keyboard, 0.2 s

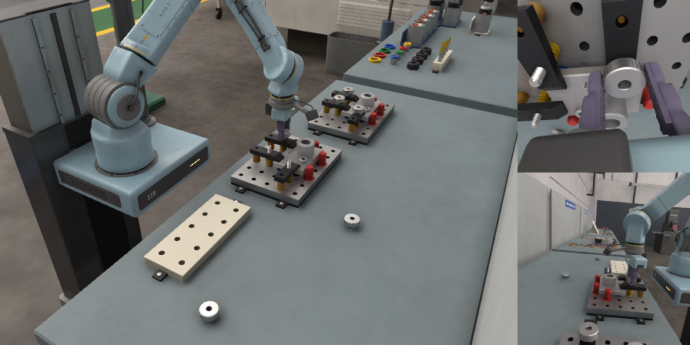R 65 574 1046, 1 100 0, 40 -1 92, 35. Base. Camera 667, 0 56 83, 100 0 0

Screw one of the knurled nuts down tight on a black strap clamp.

> z13
